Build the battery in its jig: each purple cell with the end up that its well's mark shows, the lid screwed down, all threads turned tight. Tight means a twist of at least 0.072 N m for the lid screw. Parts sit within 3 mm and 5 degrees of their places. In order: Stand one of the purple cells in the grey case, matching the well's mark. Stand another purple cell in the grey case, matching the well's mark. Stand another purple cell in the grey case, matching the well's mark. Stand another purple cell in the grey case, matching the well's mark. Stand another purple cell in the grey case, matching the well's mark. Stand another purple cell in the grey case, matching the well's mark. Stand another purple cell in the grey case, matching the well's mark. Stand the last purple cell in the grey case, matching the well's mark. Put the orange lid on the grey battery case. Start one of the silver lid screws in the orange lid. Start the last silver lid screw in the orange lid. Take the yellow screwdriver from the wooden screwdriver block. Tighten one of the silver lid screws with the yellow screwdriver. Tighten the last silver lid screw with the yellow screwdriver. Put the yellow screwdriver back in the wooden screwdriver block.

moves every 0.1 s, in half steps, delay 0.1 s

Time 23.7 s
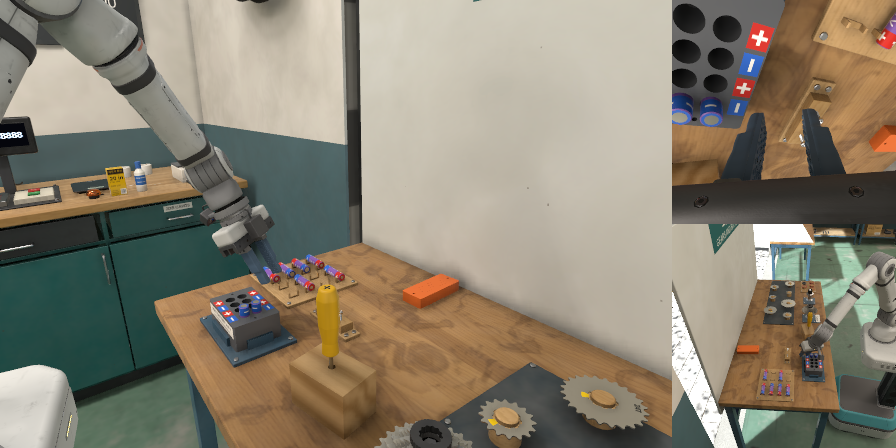C518 R470588438537593502550478584027e420469376

R570512598558528535500
R569516592536528540500
R564522586520524553500
R555526585517514570500
R550528585523504579500
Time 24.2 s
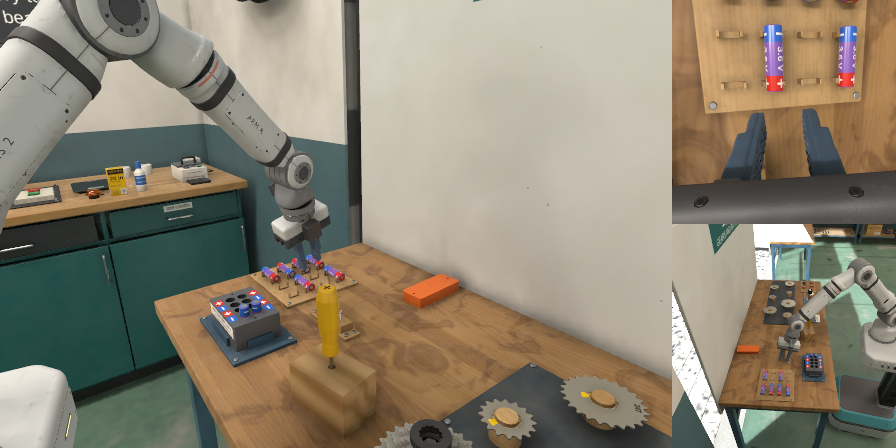C518 R487592462504595532578477558027e438479380

R551530587539496573500
R546536580547494556500
R534540558538498534500
R520538532522500517500
R506524513510502506500
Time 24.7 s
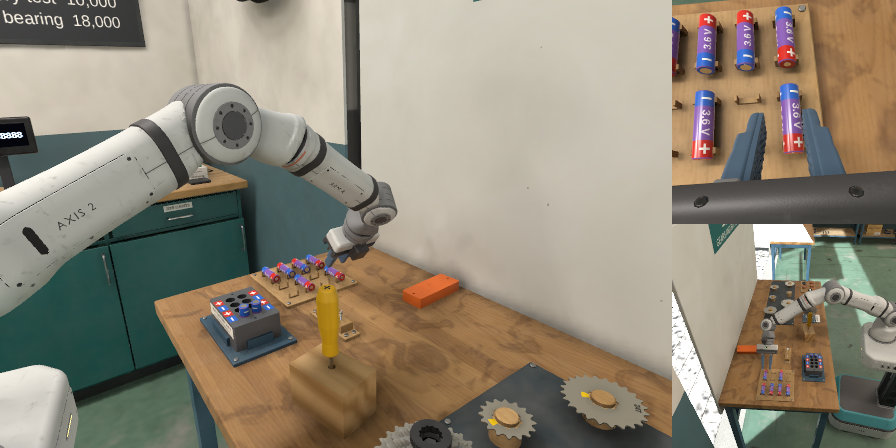C518 R498600480461573556582500557027e463511389

hold
hold
hold
hold
R497504501500498500500
R497508501
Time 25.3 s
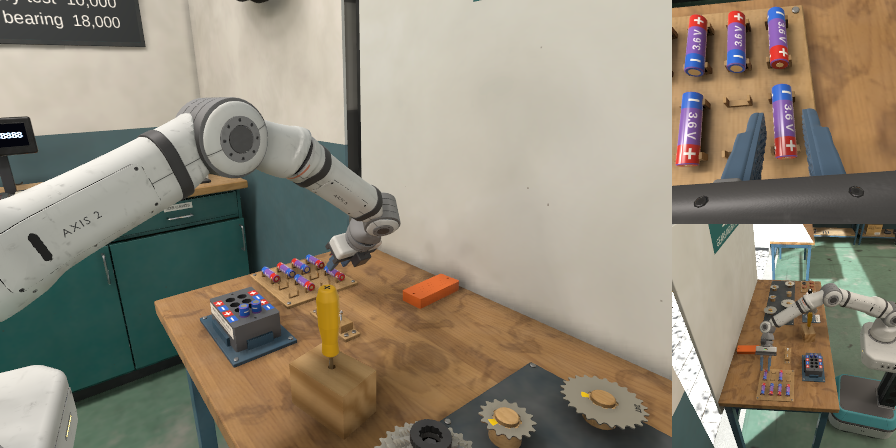C518 R499603481460571558583500556027e465515389

R498518499
R498522499
R500522500
R500514500
R500506500
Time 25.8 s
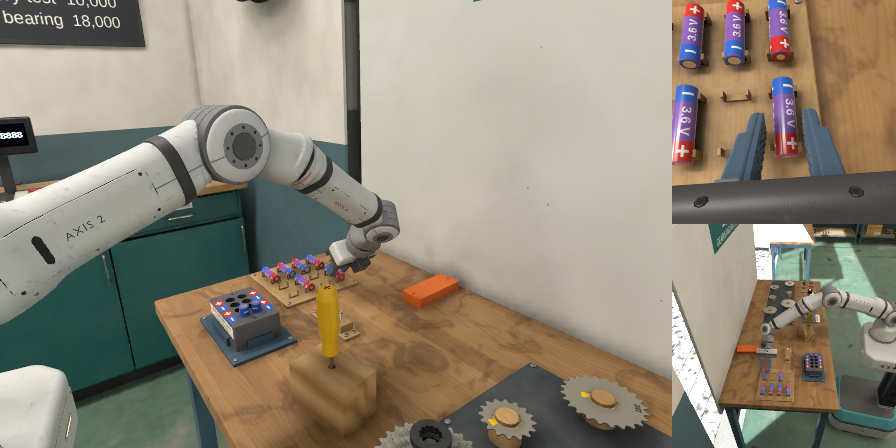C518 R498607481460571558582500557027e466518390

hold
R500500500500500500472
hold
hold
hold
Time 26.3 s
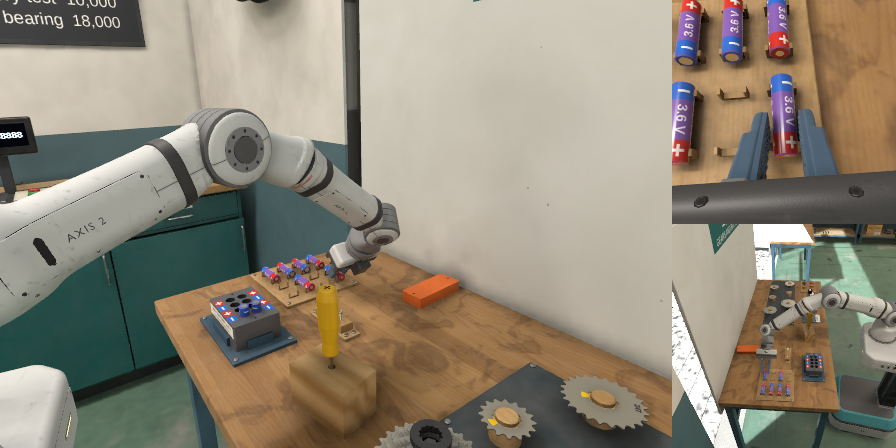C518 R498608481460571558582500557018e466518390

hold
hold
R498472496
R494446491497498498500
R476430470483498486500
R457438449470496473500
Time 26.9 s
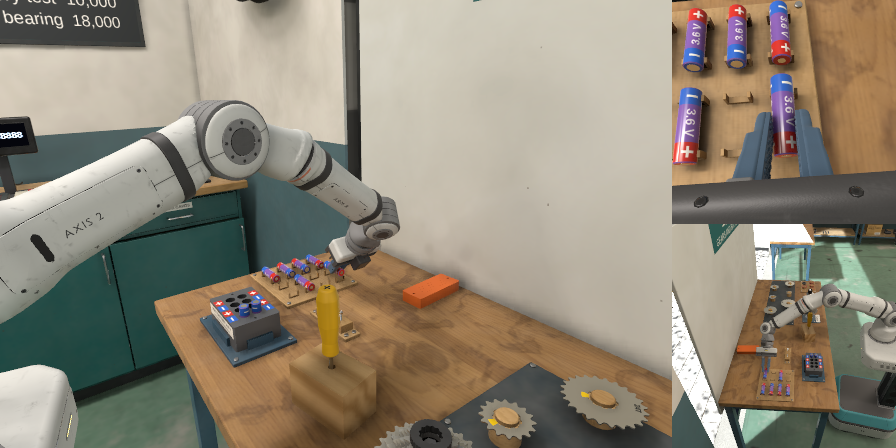C518 R498603481460571557582500557016e465514389

R446450432462500447500
R447462423462502426500
R449468424472496418500
R447470428484486425500
R438474427480476442500
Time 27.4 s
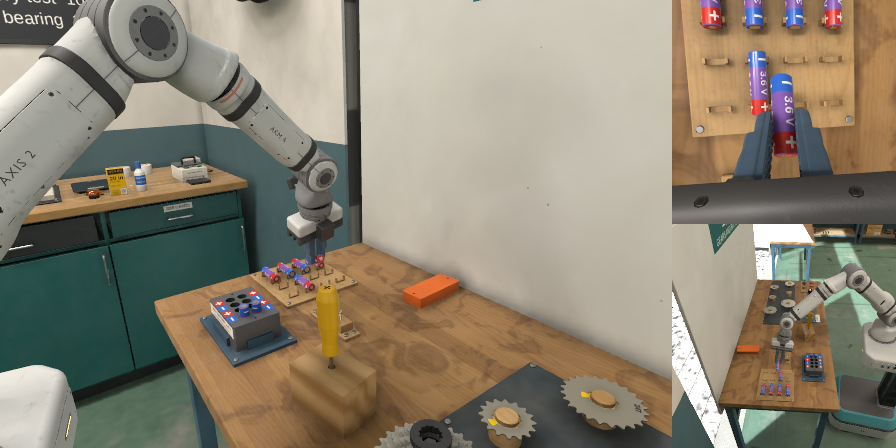C518 R487591464500594535577477560016e442483382

R429478421466468457500
R431484418445468460500
R438490415429472455500
R442488416426474445500
R441488414433470438500
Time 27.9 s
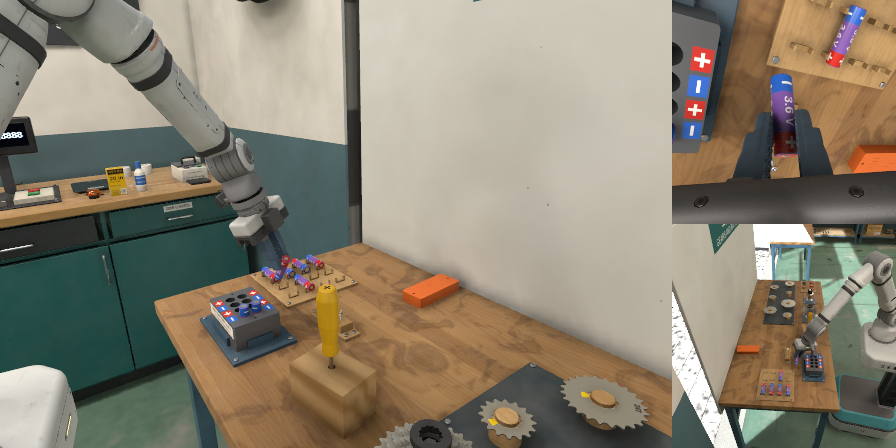C518 R471586444535593506546477586016e422470376

R446494425449468443500
R456508446467472462500
R473518468482482484500
R488514485493492496500
hold
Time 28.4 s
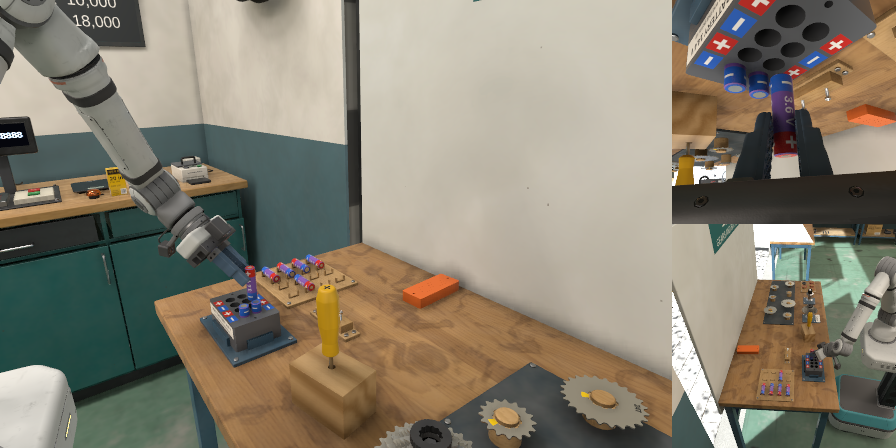C518 R459586428569571487519499598016e409470381

hold
hold
R500502500
R499506502
R499516502
R500522500
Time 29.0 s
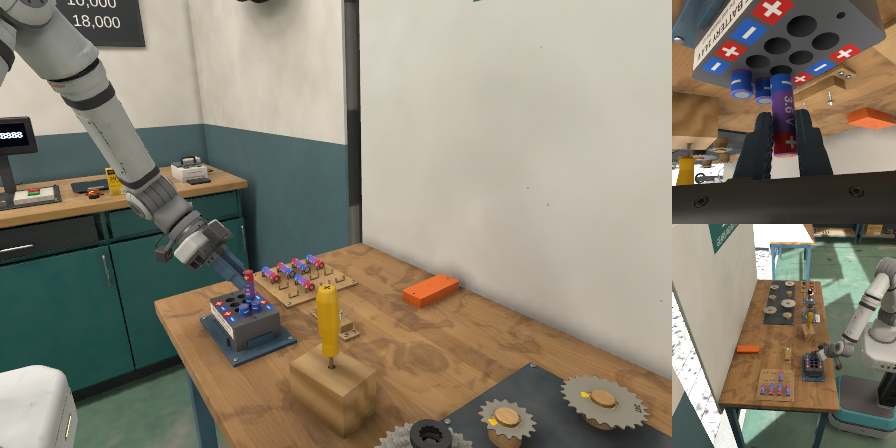C518 R459588428570571487518500598016e409471382

R500526500
R500526500
R500524500
R500524500
R500518500
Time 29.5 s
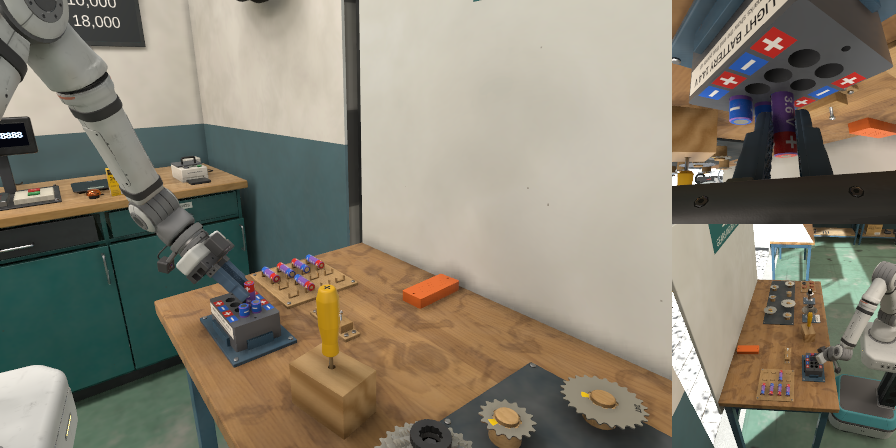C518 R459593428570571487518500598016e409474385

R500512500
hold
hold
hold
R500500500500500500510
R500500500500500500507
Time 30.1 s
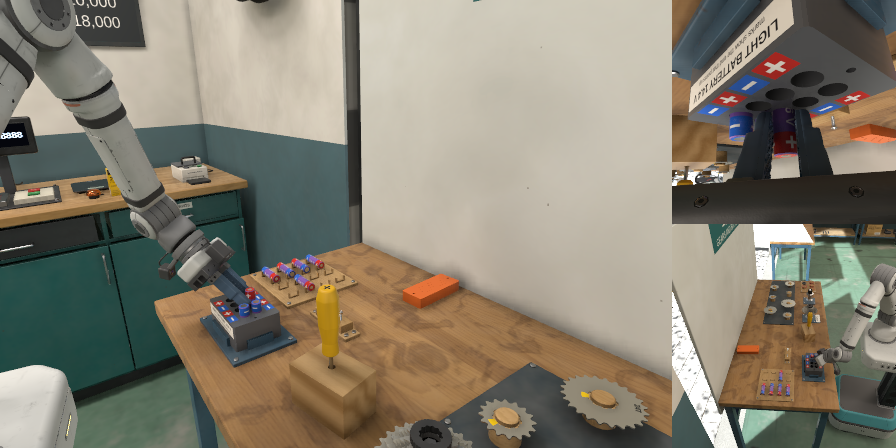C518 R459596428570571487518500598016e410475387

hold
hold
R500486500
R500464500
R505452508503502502500
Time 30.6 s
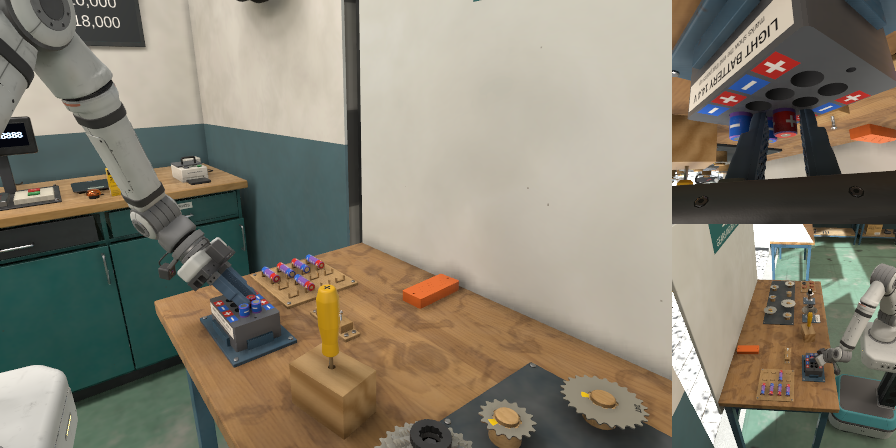C518 R459596428570571487518500598023e410475387

R511456524508510505500
R523474550519520519504
R533492578535530539500
R538504600555532555500
R539508613573528561500
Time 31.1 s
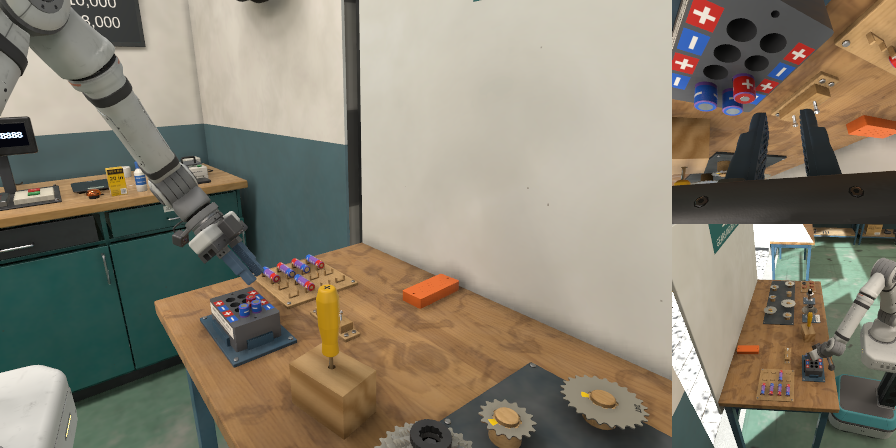C518 R462588437558581489531491595027e414472382

R543506618579526555500
R548506618572528544500
R549510612552530541500
R546516606532530547500
R544522602519524560500
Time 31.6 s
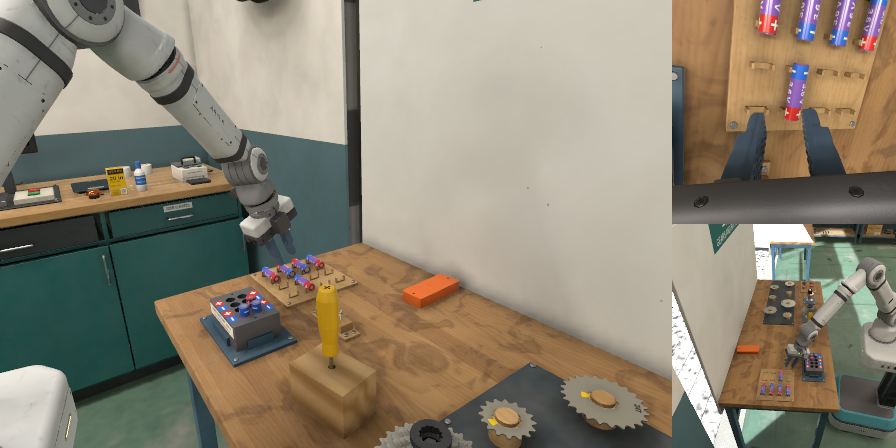C518 R474590469517593533567465565027e432480385

R536528604516512575500
R531530603524500577500
R532532602537496569500
R527536584537496550500
R519540555528498530500
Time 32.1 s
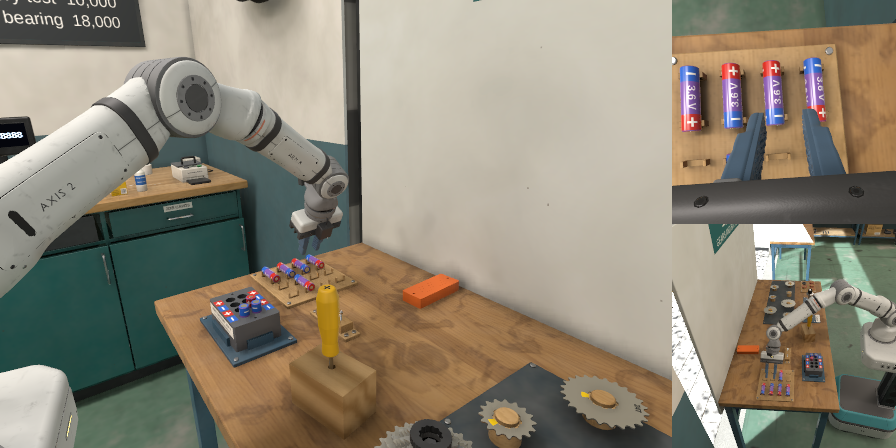C518 R483596492471583548582496557027e451506396

R508532529516500512500
R502518508507502504500
R499504502
hold
hold
